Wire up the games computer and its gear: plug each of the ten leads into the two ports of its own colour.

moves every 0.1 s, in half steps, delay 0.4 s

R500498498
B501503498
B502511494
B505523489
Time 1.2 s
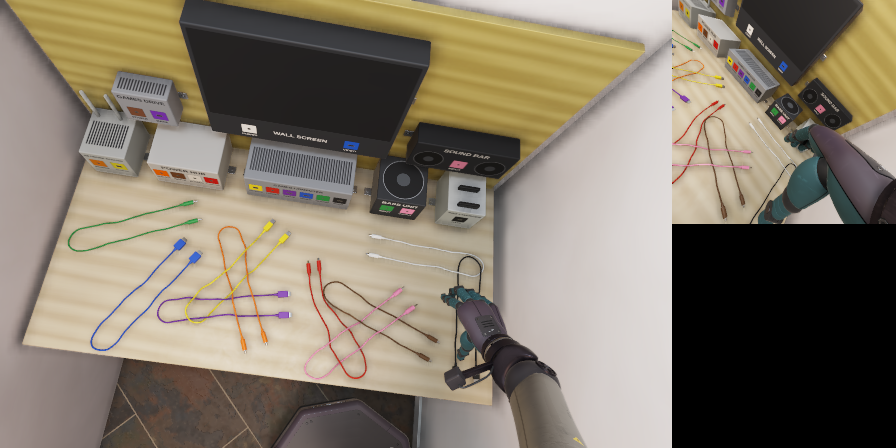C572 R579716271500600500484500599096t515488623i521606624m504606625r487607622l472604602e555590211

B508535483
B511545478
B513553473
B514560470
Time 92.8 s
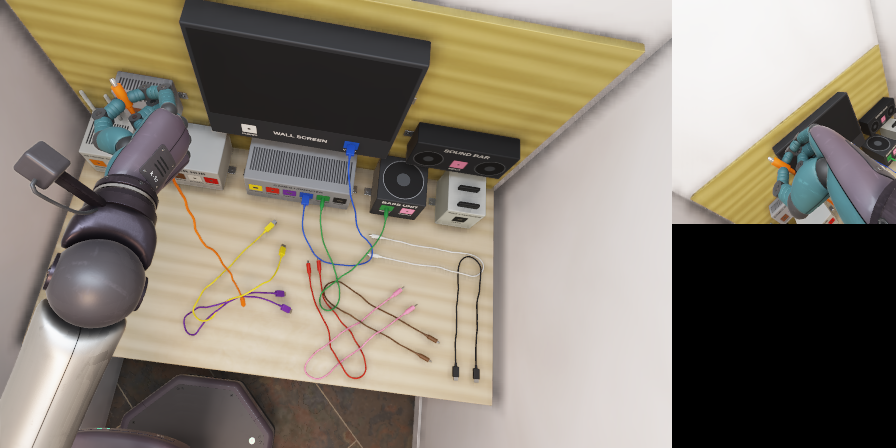C572 R445616324443536574579500561000t518537605i519556608m506545562r490543556l478542551e423632192

R451638499479522488500
R452638499479522488500
R457640500479522488500
R459640499479522488500
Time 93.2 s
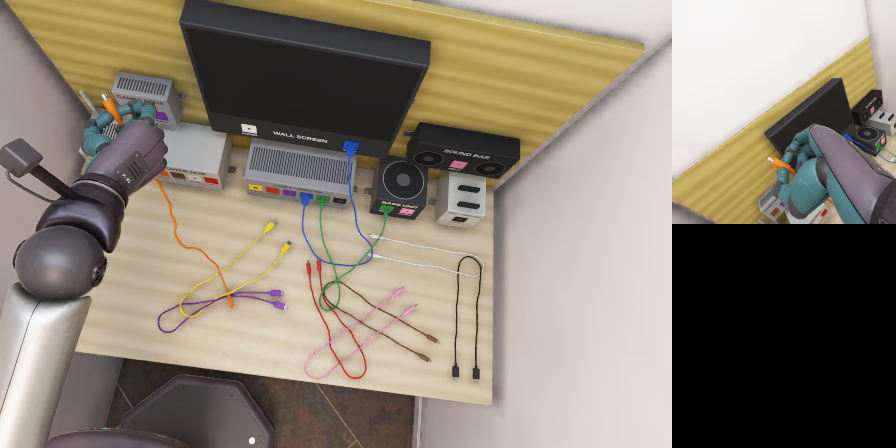C572 R436637330452544576584500554000t518537606i519556608m506545562r490543556l478542551e422633189

R459640499479522490500
R461640499477522491500
R463640500478524493500
R463640500478524493500
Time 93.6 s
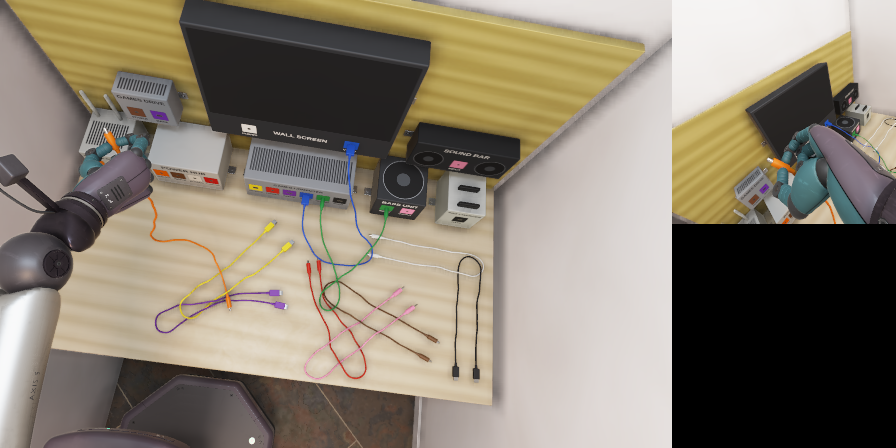C572 R428660330464556575590500543000t518536606i520556608m506545562r490543555l478542550e422633189

R464642502478524493500
R466642502478522493500
R469644501476522495500
R471644499476522495500
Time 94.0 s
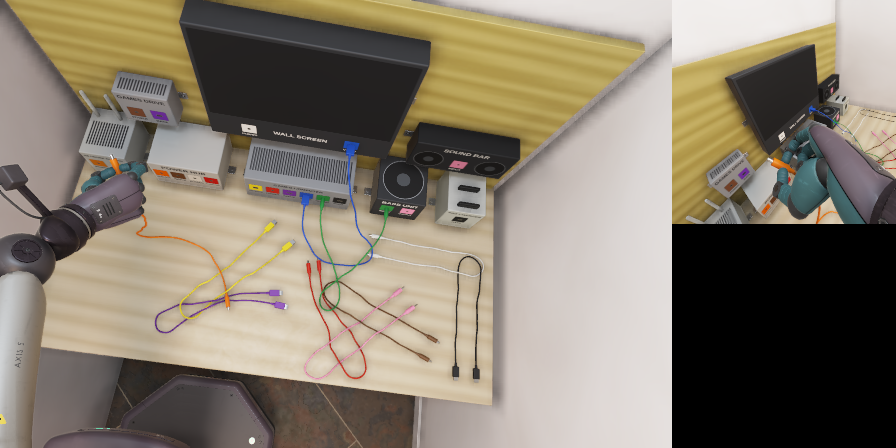C572 R422683330476566571595500532000t518536606i520556608m506545562r490543555l478542550e426633198

R471644499477522497500
R471644501477522497500e490552625
R473644500475524498500
R474644502475524498500
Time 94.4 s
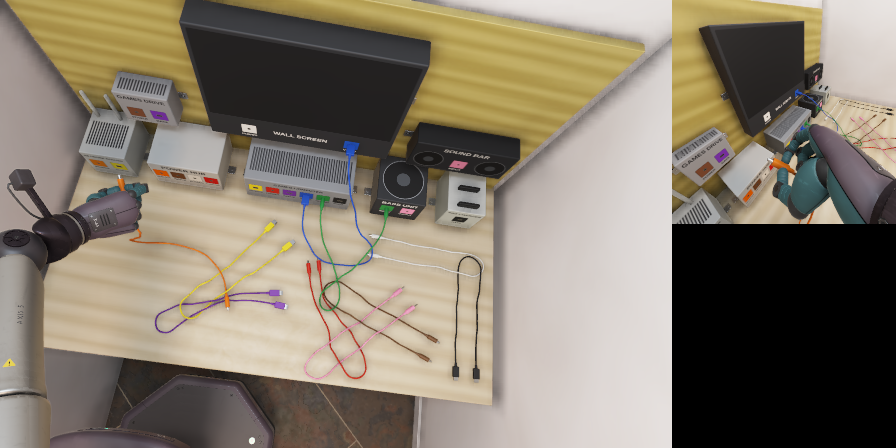C572 R416706330487575565598500520000t518536606i520556608m506545562r490543555l478542550e428635215

R474644504475522500500
R476644512478522501500e473588613
R483632523480520501500e475592604
R488616536484516502500e479592593
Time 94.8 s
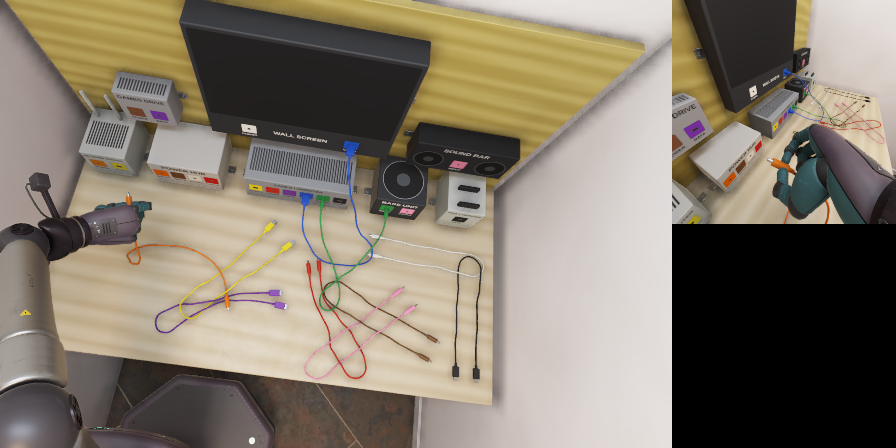C572 R412730330496583555600500507000t518536606i520556608m506545562r490543555l478542550e427643234

R494592546488512501500e481584578
R499574556492508502500
R502558563494506501500
R506548568
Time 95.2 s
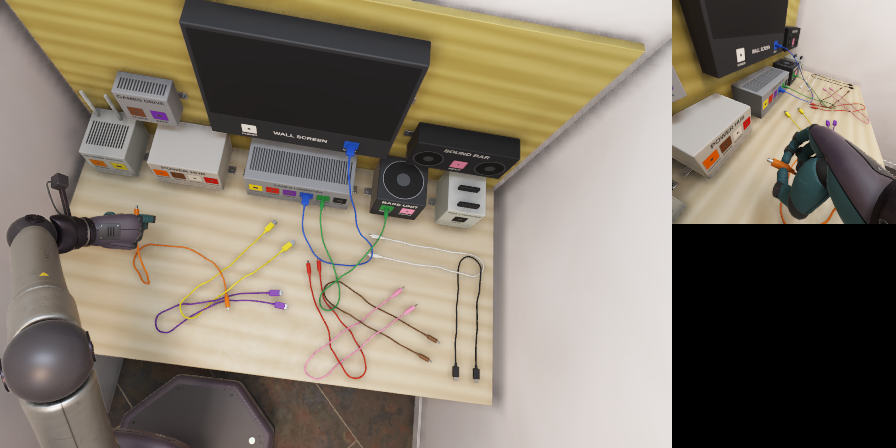C572 R408753332502590544600500495000t518536606i520556608m506545562r490543555l478542550e423656253

R509540572
R509534574500500500500t502509495i501491495r500500501l500500501
R509526564t502508496i501492496
hold
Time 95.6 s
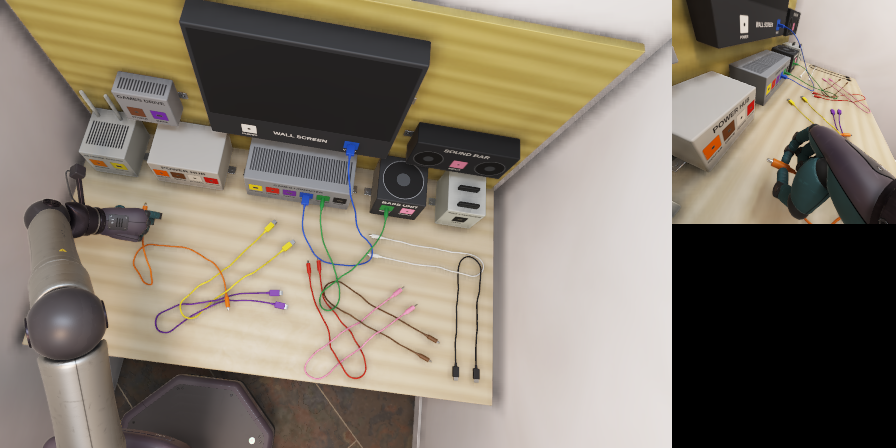C572 R407767340504592538599500489000t518536606i520556608m506545562r490543555l478542550e420669264

Rt501508496
R503498503
hold
hold
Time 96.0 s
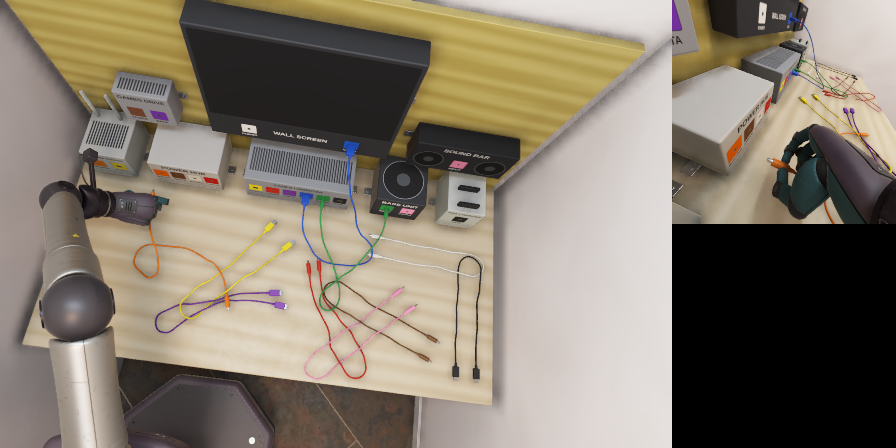C572 R408774352505593537599500488000t519536606i520556608m506545562r490543556l478542551e417679271

R503504512
R505508521
R505508521
hold
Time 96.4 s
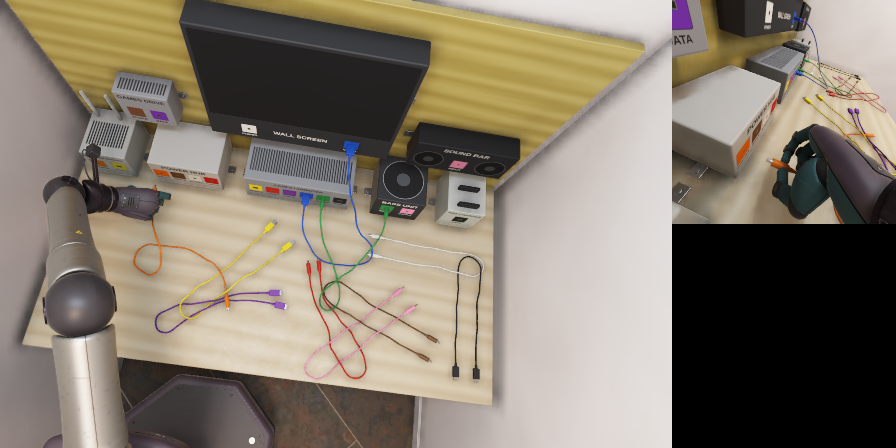C572 R409774354505593537599500488000t519536606i520556608m506545562r490543556l478542551e417681272

hold
hold
hold
hold
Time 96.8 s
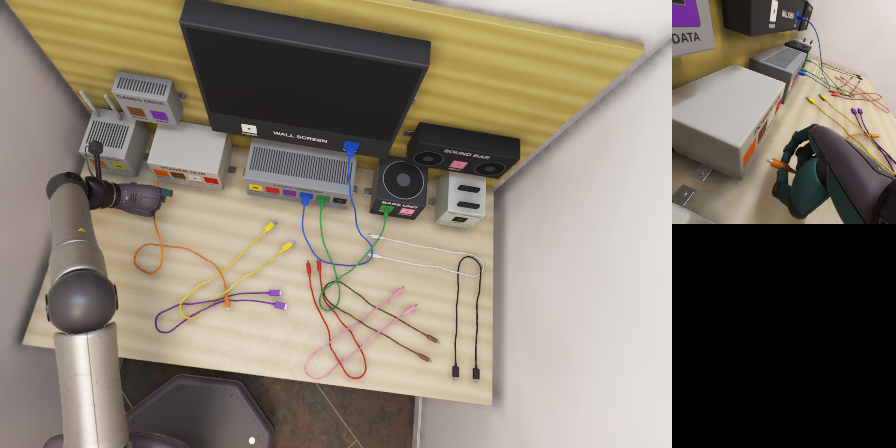C572 R409776357505593537599500488000t519536606i520556608m506545562r490543556l478542551e416684273

hold
R502498500
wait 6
R503500503498504500500
R504502509494508501500
R504504518492512502500
R505504519492512502500
R503504522
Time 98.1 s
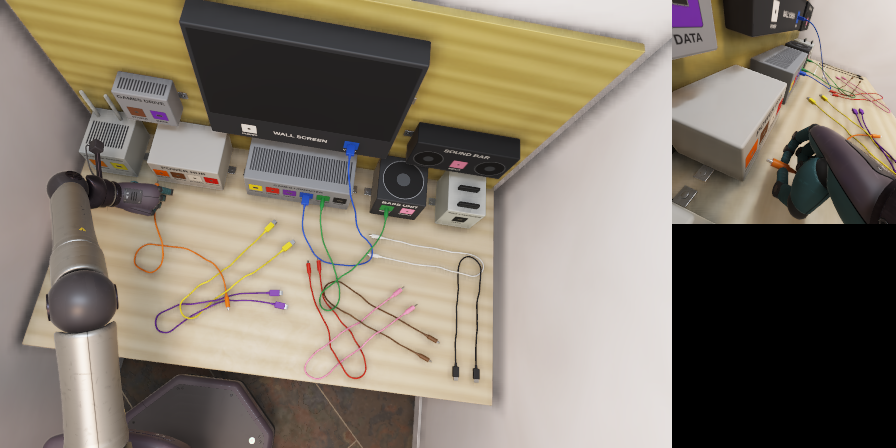C572 R409776358505593537599500488000t519536606i520556608m506545562r490543556l478542551e416684273

R505500519
R503498514498502500500
hold
R502498501
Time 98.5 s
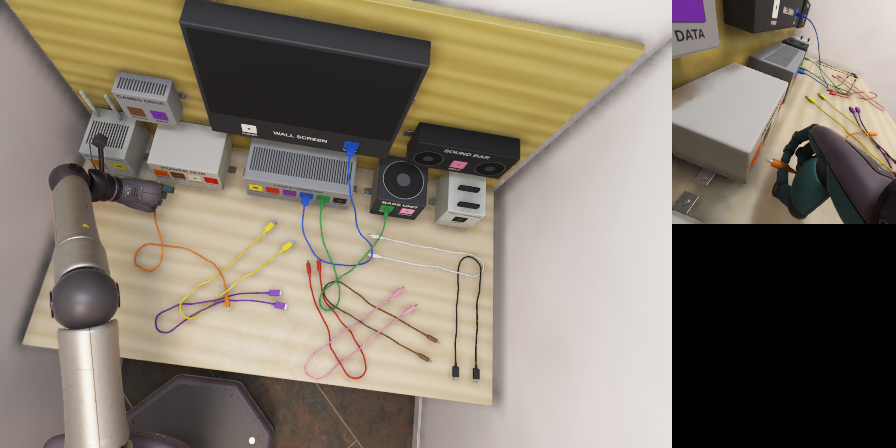C572 R410776360506594534599500483000t519536606i520556608m506545562r490543556l478542551e415689275

hold
hold
hold
Rt502508496i500492495l501500500
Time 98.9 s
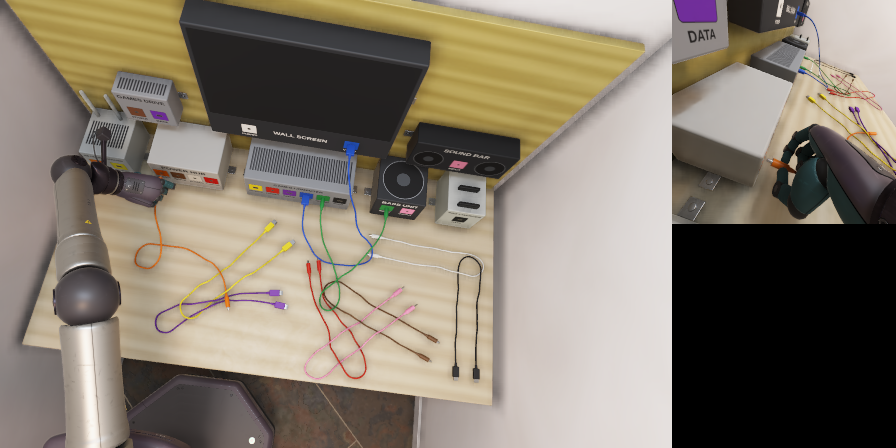C572 R410777363506595532598500481000t519536606i520556608m506545562r490543556l478542551e414693276

hold
hold
hold
hold
hold
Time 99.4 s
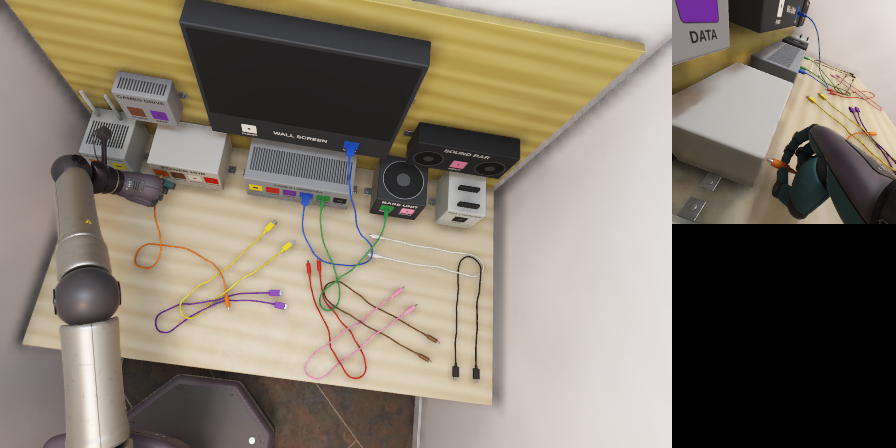C572 R410777363506595532598500481000t519536606i519556608m506545562r490543556l478542551e414693276

R501498498500498500500
R502498500502496500500e508502500
R502498500502494500500
R502498501502492500500
R500498502502492500500
R500498502
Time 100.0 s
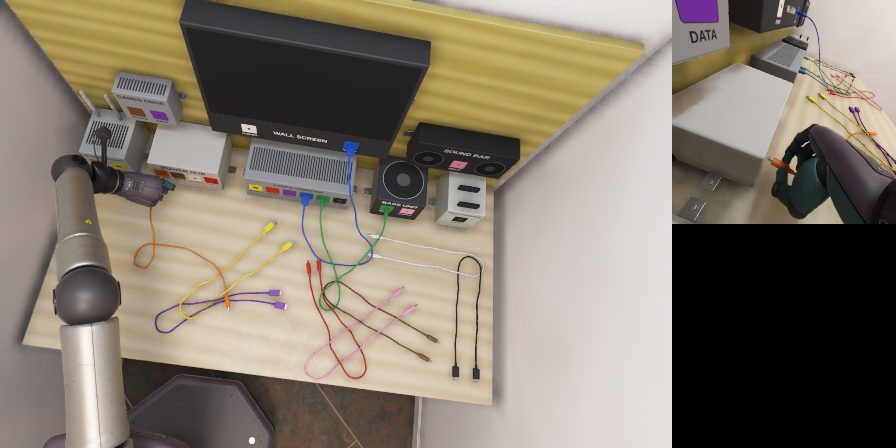C572 R410777363506595532598500481000t520536606i519556608m506545562r490543556l478542551e414693276

R501498504502496500500
R504496507
R503496505504498501500
Rt501509495
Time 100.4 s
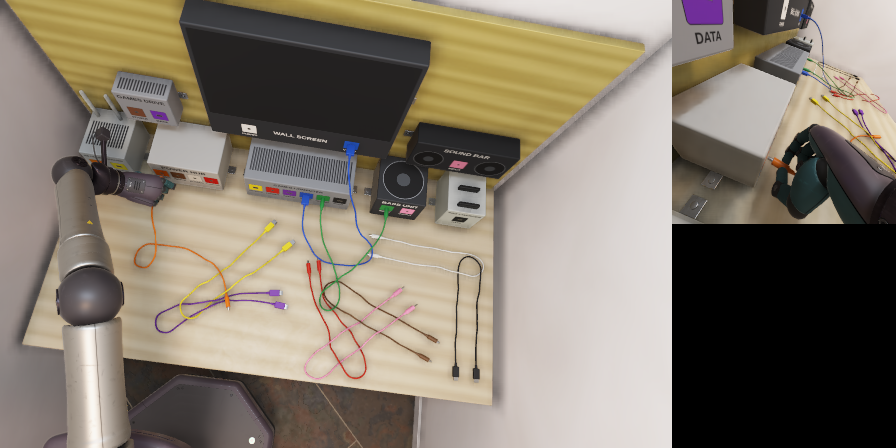C572 R410777364505594533599500485000t520536606i519556608m506545562r490543556l478542551e415692276

R503496503506500501500t502511494i502490494
R502496501506500499500t502513493i502488493
R502496501506500499500t502515492i503487492
R502496500506500499500t502516491i502485491
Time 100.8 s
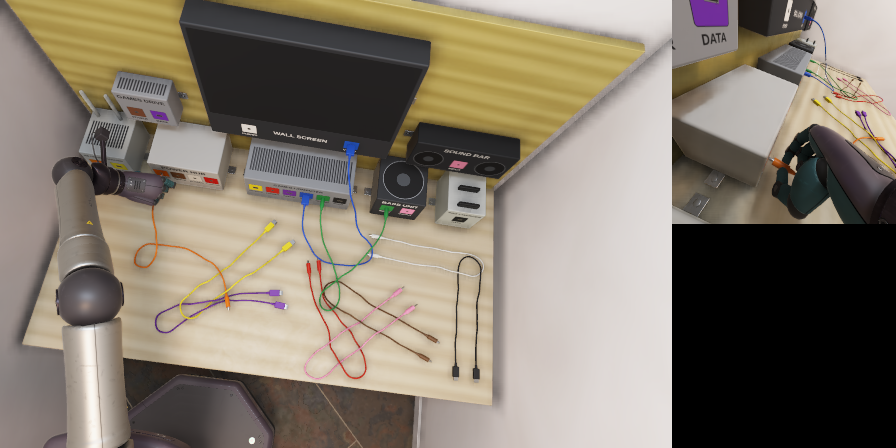C572 R410777364505594534599500487000t519536606i519556608m506545562r490543556l478542551e415692276

R500494500506500501500t503518489i502483488
R502496500506500499500t503516490i503485490
R502494500506500499500t503511494i502489494r499500499
R504494499508500498500
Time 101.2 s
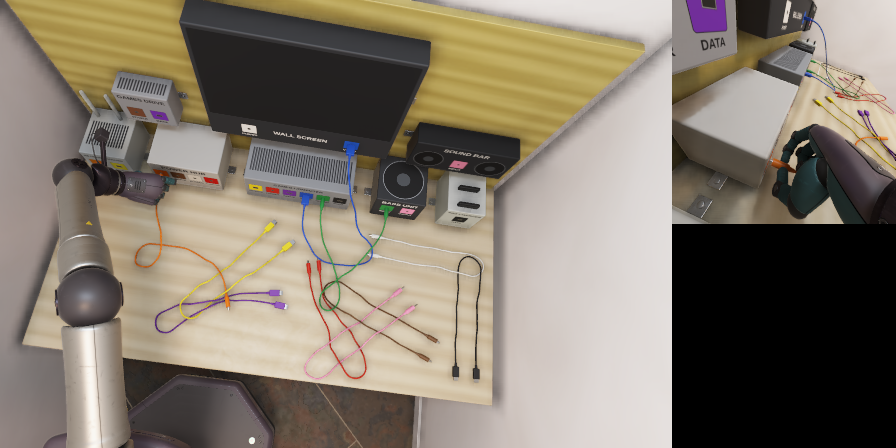C572 R410776365505593536599500487000t519536606i521556608m506545562r490543556l478542551e415692276

Rt503513492i503488492
R504494501506500501500t502515491i503486491
Rt503517490i504484490
Rt503518489i504484489
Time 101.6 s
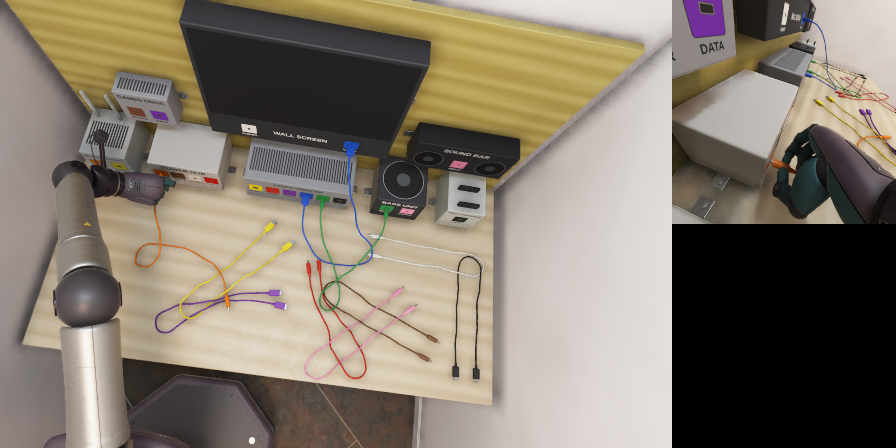C572 R410776365505592539599500487000t518536606i519556608m506545562r490543556l478542551e415691275

R502496500502500500500
hold
hold
hold
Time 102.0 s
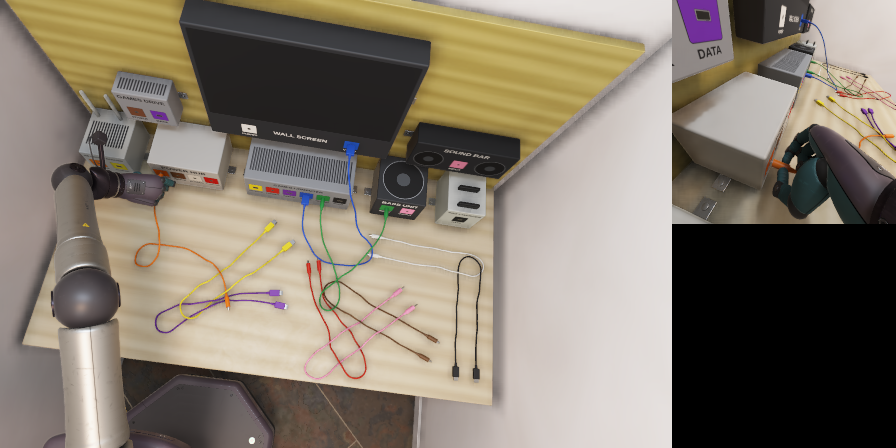C572 R410776365506591542599500487000t518536606i519556608m506545562r489543555l478542551e415690275

R503496503
R504496507
R505496511
R505498511
R505498511
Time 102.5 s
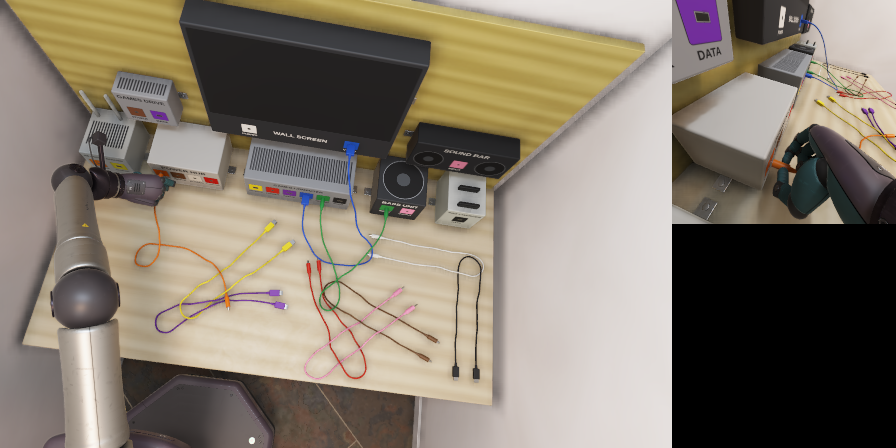C572 R410776365506590543599500487000t518537606i519556608m506545562r489543555l478542551e415689275

R505498511
R505498511
hold
hold
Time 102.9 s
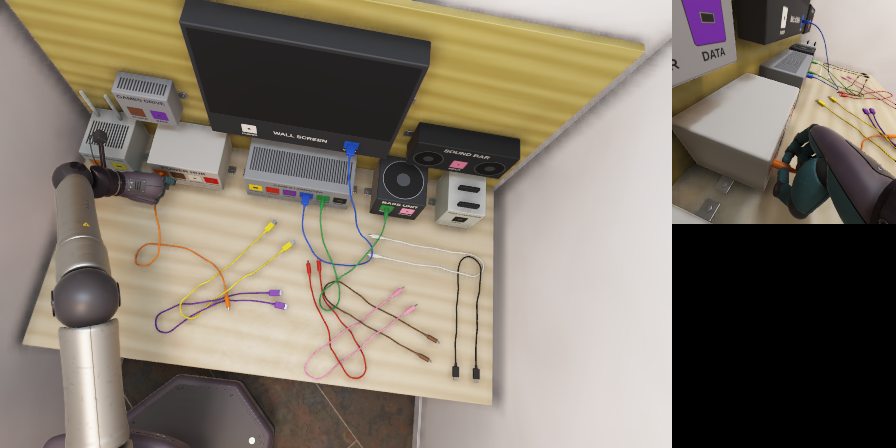C572 R410776367506590543599500487000t518537606i518556608m506545562r489543555l478542551e415691275

hold
R503498505t503509496i502491495
R503498503t501500500i500499500
R502498501t500498500i500502500
Rt500496500i499504500
Rt500496501
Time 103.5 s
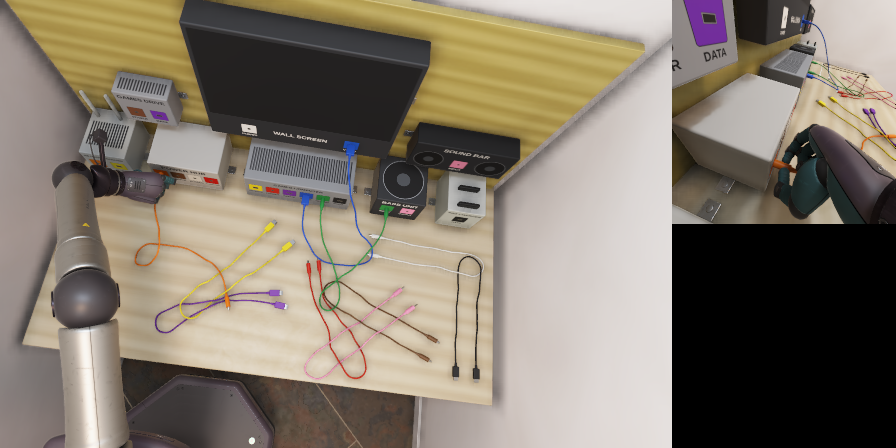C572 R410776367506590543599500487000t517537606i518556608m506545562r489543555l478542551e414691275

R501498496
Rt501500500i500503500m500499503r500498502l500499502
R500496492t501500500i500502500m500498507r500499503l500499503
R501486487m500499508r500498507l501498506
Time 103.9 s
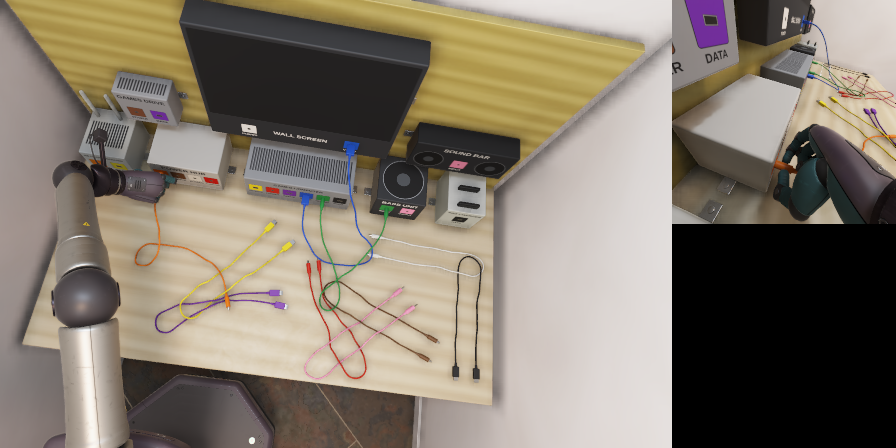C572 R410776368506590543599500487003t517534606i518559608m506545562r489543555l478542551e414691275

R499476480m500499507r500500505l501499504
R498466466500496500500m500500505r500499503
R496466449498492500500m500500502r500500502l500500502
R497468425496486501500m500501502r500500502e529420465
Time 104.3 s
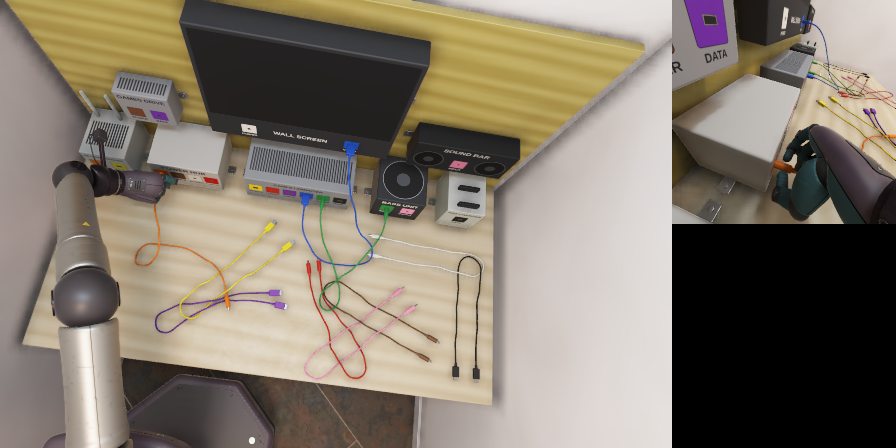C572 R410776367506590543599500487005t517532606i518562608m506543567r490542558l478541553e414691275

R498468402496480501500r500500502e536406453
R508470383494470501500r500500502l501500501e545394438
R523474378492462500500l501500501e549392427
R542482388489456498500e555402426
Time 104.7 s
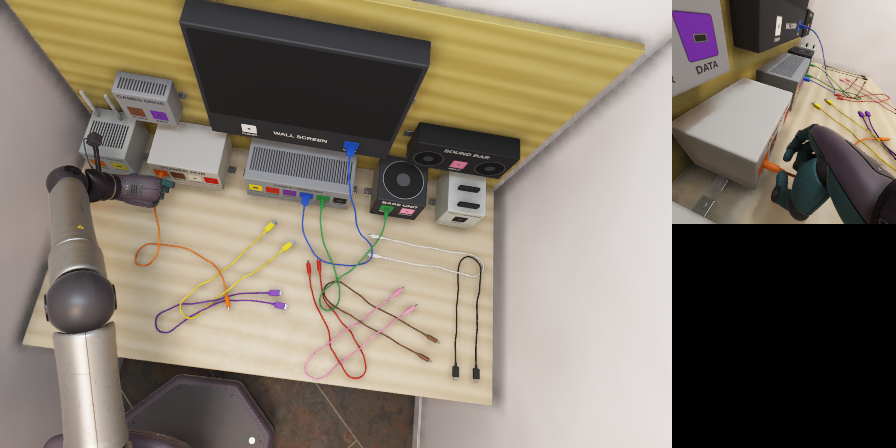C572 R410771362505590543599500489006t517532607i518563608m506543573r490541563l478540557e416684273

R559492402489454498500r500499501l500499501e557418429
R574500419489452498500e559434435
R583506431489452498500e559446437
R586508439489452496500e556454440
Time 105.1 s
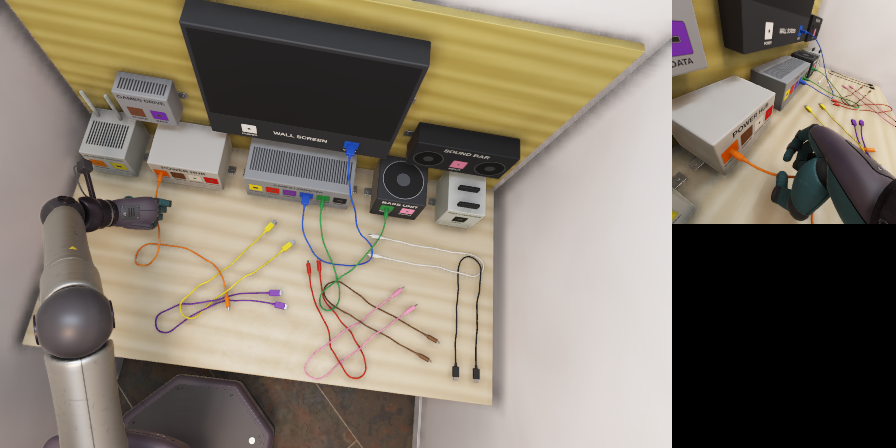C572 R411767344498591540600500506006t518532607i518563608m506544574r490541565l479540559e422668264

R587508443491452496500
R585508443491452496500
R585508443491452496500
R585510443491452496500
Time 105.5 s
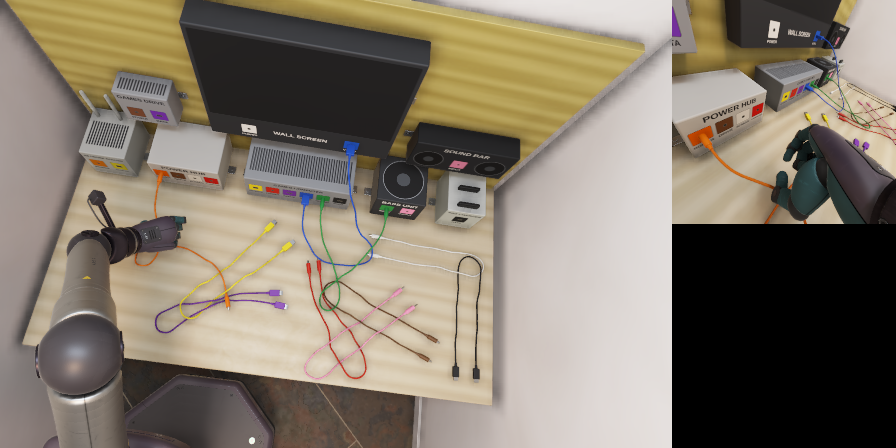C572 R422767332489594533595500532006t518532607i518563608m506544574r490540566l478539560e431656253

R584510446492452494500
R580518448492452494500
R571526453492454494500
R559538462494458493500
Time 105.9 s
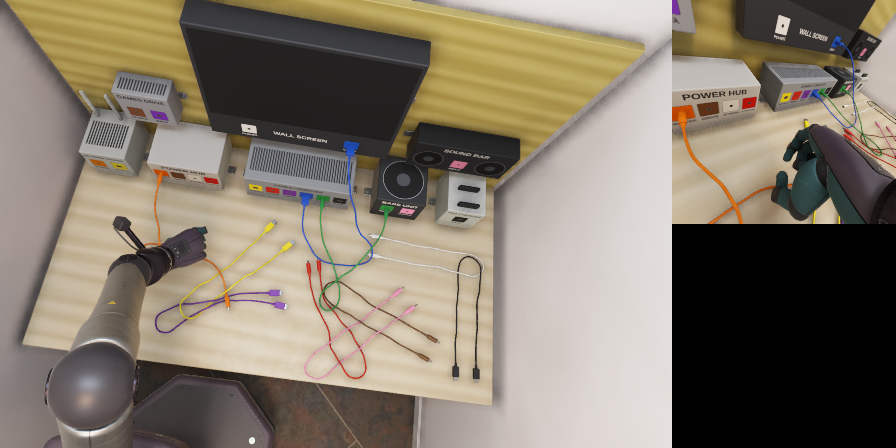C572 R435768323484595525583500556006t518532607i518563608m506544574r490540566l478539560e439650243

R540546470495462495500e595534492
R525548482497470497500e595544501
R512542491500478498500e583544503
R503526497500488498500e556532503
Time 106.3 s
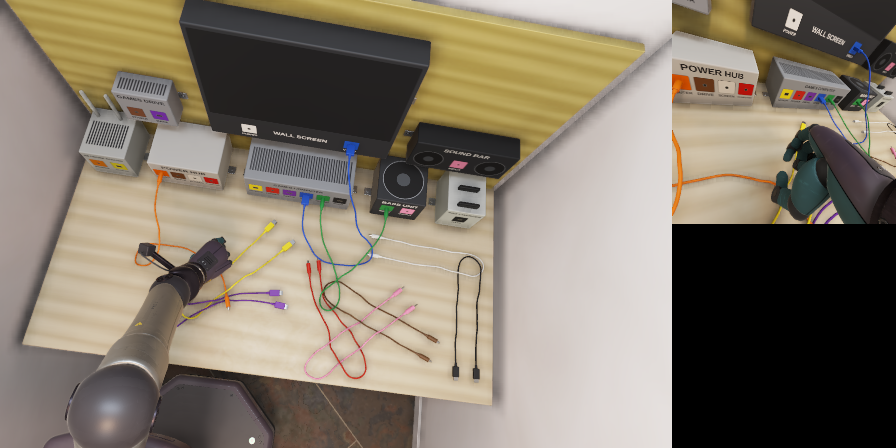C572 R447772314482597516566500576006t518532607i518563608m506544574r490540566l478539560e447648237

R500512500e529518501
Re510508500
hold
hold
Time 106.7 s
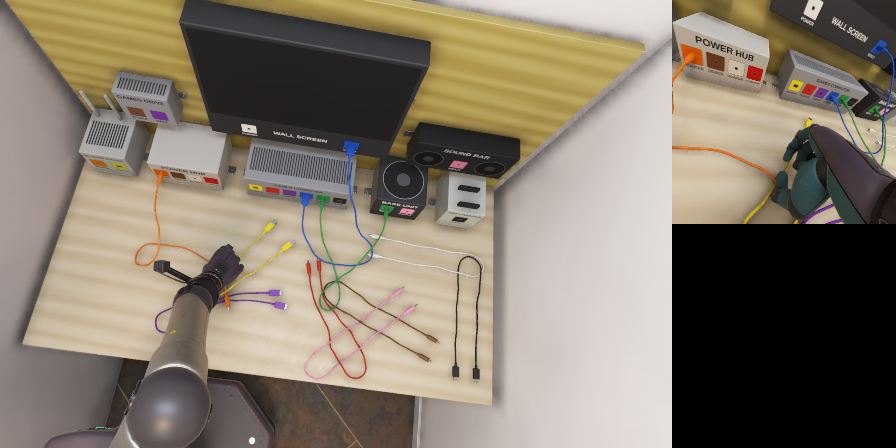C572 R452779311482598511552500585006t518532607i518563608m506544574r490540566l478539560e461653236

hold
hold
hold
hold
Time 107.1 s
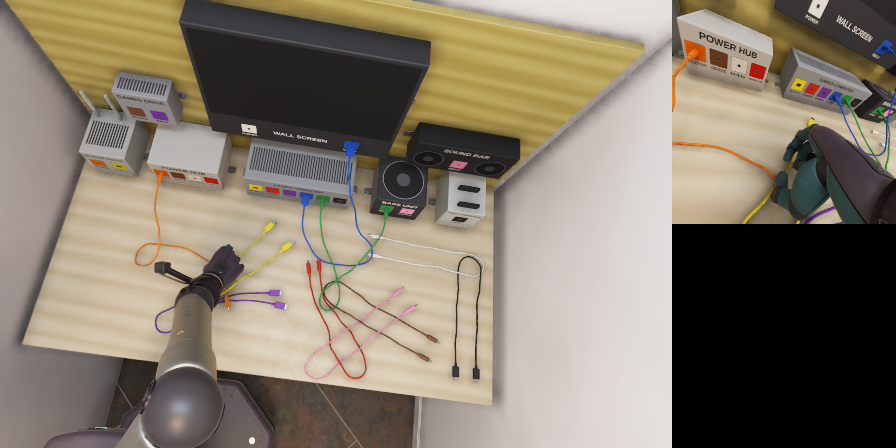C572 R451780312482598511551500586006t518532607i518563608m506544574r490540566l478539560e465656237

R489508505
R478518513
R466528520500498500500
R462534523
R469534517e499532541
R478530511
R491526504
R494524501
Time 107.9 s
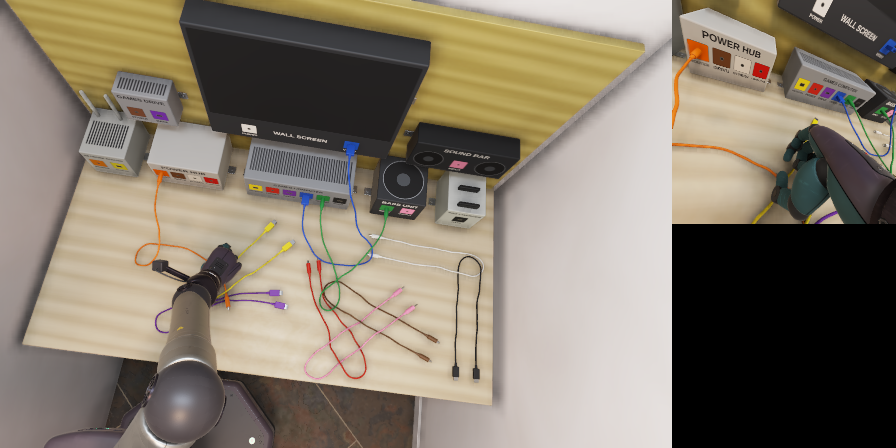C572 R449782313482598511551500586006t518532607i518563608m506544574r490540566l478539560e465658239

R498516500
hold
R501502498
Rt500505500i500495500
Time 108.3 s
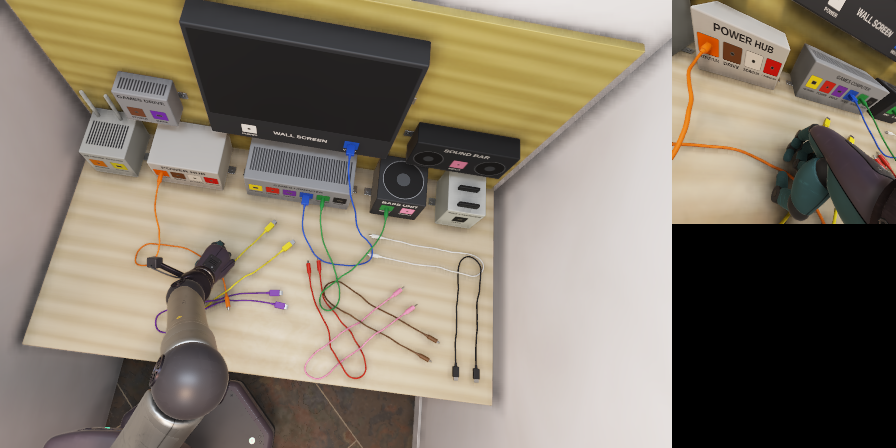C572 R445788316482598510551500586006t518532607i518563608m506544574r490540566l478539560e465662245

hold
Ri501495500
Ri501495500
Ri501495500
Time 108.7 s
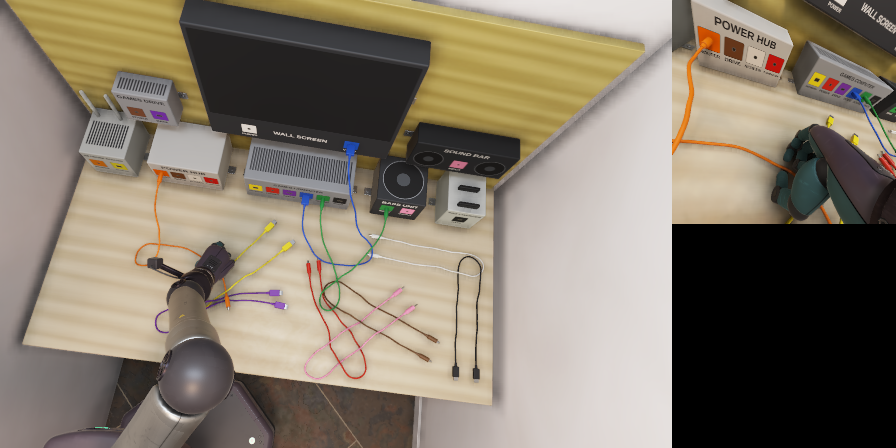C572 R444790316482598510550500586006t518532606i518563608m506544574r490540566l478539560e466664246

Rt500501500i500495500
Rt500496500i500495499
Ri501495499
hold
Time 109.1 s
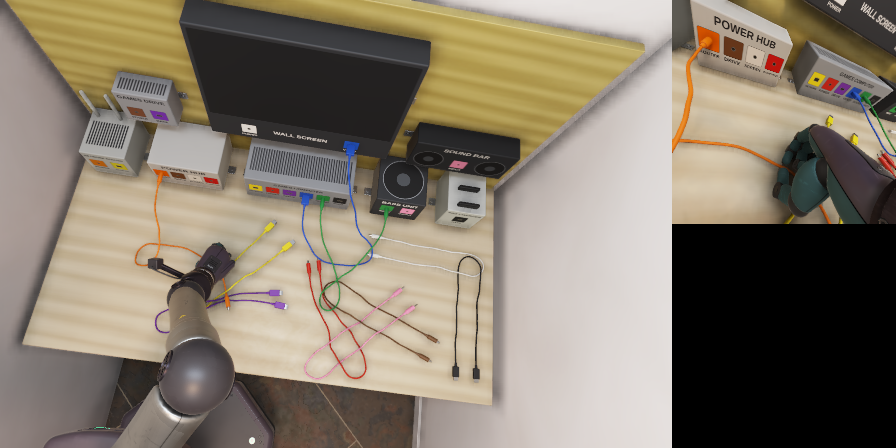C572 R445790316482598510551500586000t518536606i519557608m506544574r490540566l478539560e467664246

Rt499500500i500500499
Rt500507498i500496497m500500499r500500499l501501499
Rt501510496i501493495m500500497r500500497l501501497
hold
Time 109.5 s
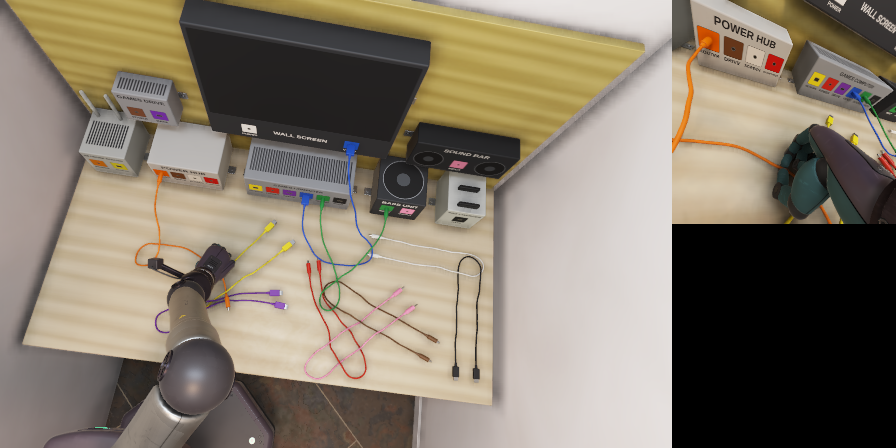C572 R445790316482598510551500586000t518534606i519551608m506544574r490540566l478539560e467665246

Rm500500497r500500497l501500497
Ri501492496m500500497r500500497
Rm500500497l501500498
Rt500508496m500500497r500500497l500500498
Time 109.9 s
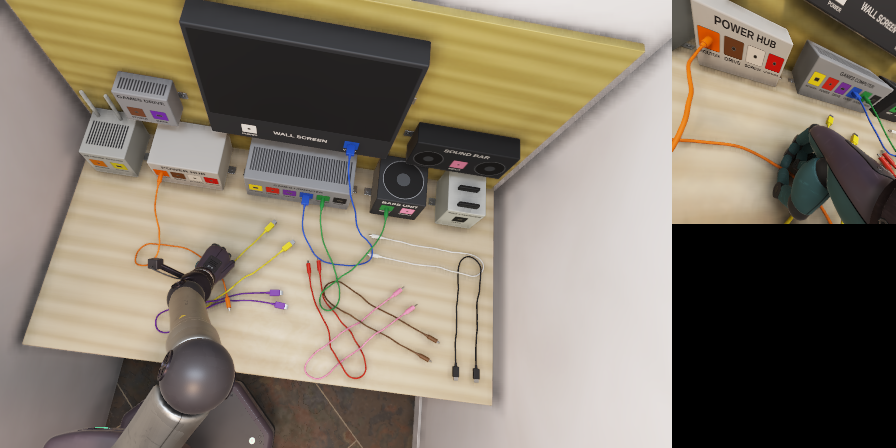C572 R445790316482598510550500586000t518536606i519550607m506544573r490540565l479539558e467665246

Rt500509496i501492495m500500497l500500498
Rm500500497r500501497l500500498
Rm500500497l500501498
Rm500500497r500501498
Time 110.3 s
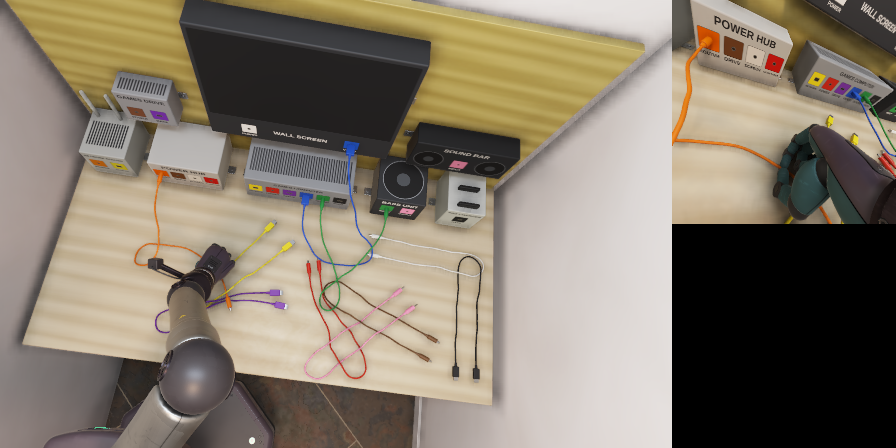C572 R445790316482598510550500586000t518536606i520550607m506544569r490540561l479539555e467665246

Rt501510495i502491494m500501498r500501498l500501499
Rt501512494i502489493r500501499l500501499
R499494502t501514493i502488492r500501499
R494482508i503488491r500502499l500501499
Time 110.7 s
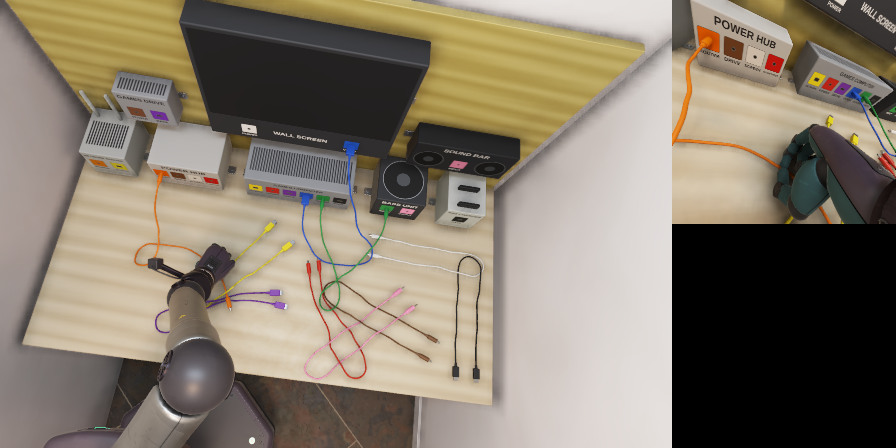C572 R445790316482598510550500586000t518536606i520550607m506544565r490540558l479540553e467665246

R485474516t502515492i503487491
R477468524t501511494i502490493m500500499
R465474537t501509495i502491494
R453484552
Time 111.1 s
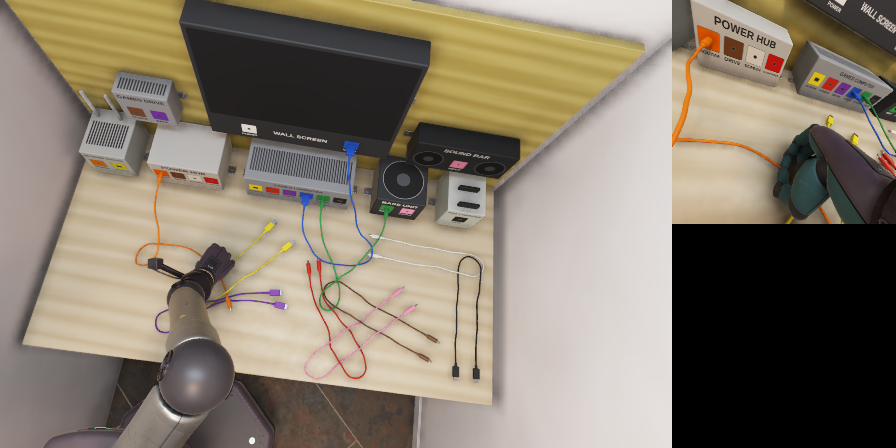C572 R445790316482598510551500586000t518536606i520549607m506545563r490541556l478541551e466664246

R443492565
R438498570e435512548
R435498573e433516548
R435498573e435520546
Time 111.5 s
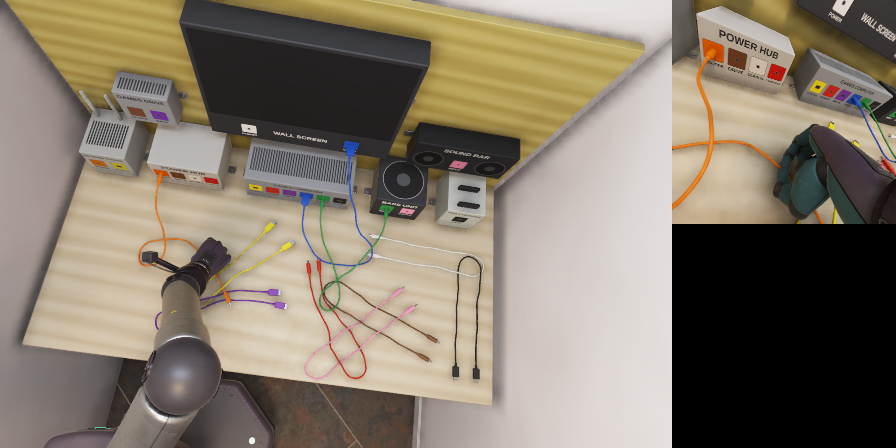C572 R442786319482598510551500586000t518536606i519550607m506545562r490543556l478542551e461661247

R440502567
R448508557
R461514544
R472522529
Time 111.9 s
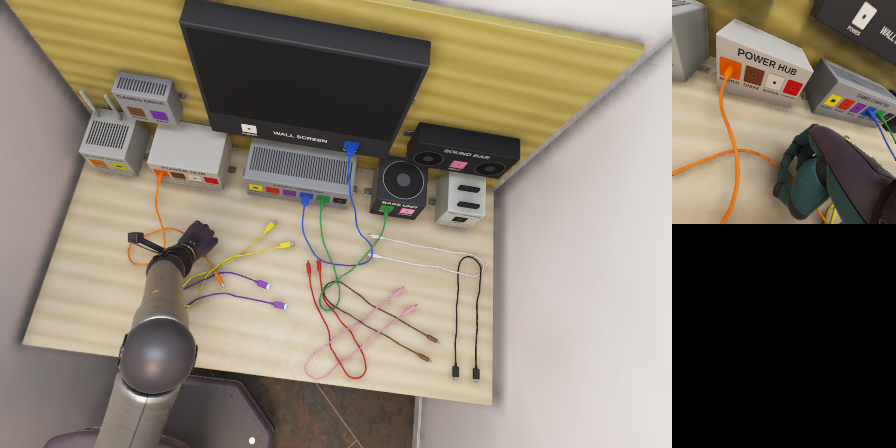C572 R432785330482598510550500586000t518536606i519550607m506545562r490543556l478542551e452663254

R484520518502500500500
hold
hold
hold
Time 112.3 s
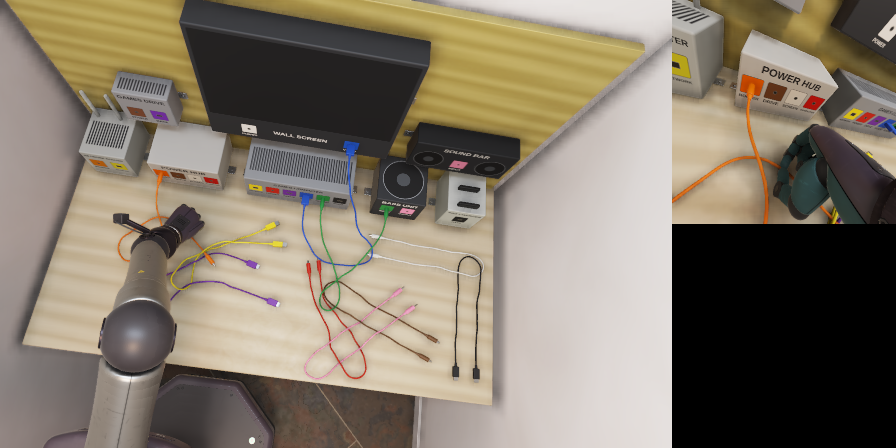C572 R424786340482598510550500586000t518536606i519550607m506545562r490543556l478542551e444667260

R500500498
hold
R501496498
R505482495
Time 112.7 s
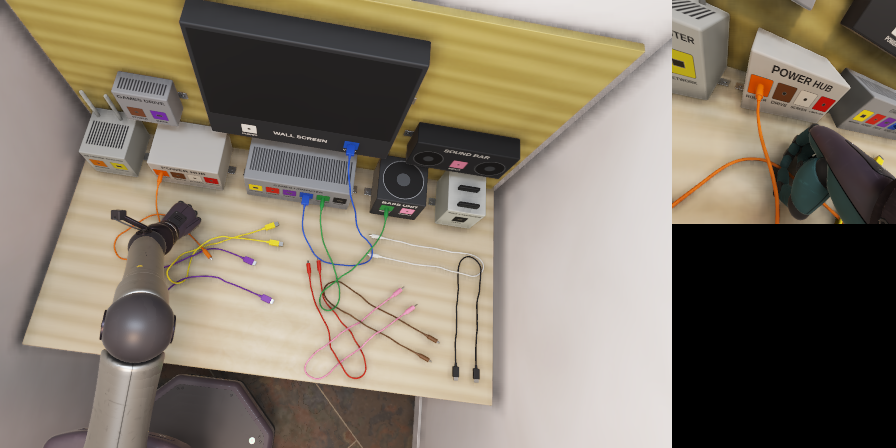C572 R421789343482598511551500586000t518536606i519550607m506545562r490543556l478542551e443670262

R510464489500502500500
R514446482500504500500
R519432477500506500500
R522420472500506500500
R523408468500508500500
